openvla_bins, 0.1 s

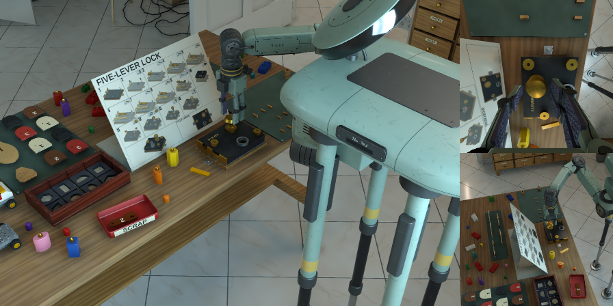R 4 -127 1840, 0 78 63, 71 45 -55, 51. Base. Camera 1960, 0 -78 -63

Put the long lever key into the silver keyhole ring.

131 120 125 128 128 128 109 128 128 128
